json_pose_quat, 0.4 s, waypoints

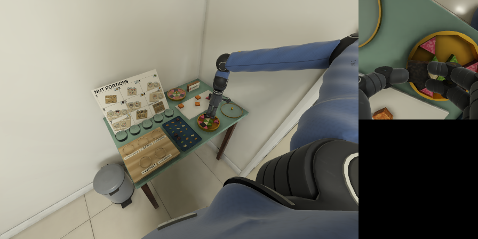R 614 -570 852, 0 0 -100, -54 84 0, 26, tips 0 -26 159, 15 23 161, -15 23 161. Base. Camera 125 -47 1540, 59 -32 -74, -47 -88 0
{"arm": {"position": [0.614, -0.570, 0.852], "rotation": [0.001, 0.281, -0.960, 0.001], "gripper": 0.026, "thumb": [0.000, -0.026, 0.159], "index": [0.015, 0.023, 0.161], "middle": [-0.015, 0.023, 0.161]}, "base": [0.000, 0.000, 0.000]}

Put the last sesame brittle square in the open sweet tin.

{"arm": {"position": [0.555, -0.554, 0.844], "rotation": [0.005, 0.322, -0.947, -0.003], "gripper": 0.011, "thumb": [0.000, -0.016, 0.154], "index": [0.015, 0.016, 0.158], "middle": [-0.015, 0.016, 0.158]}}
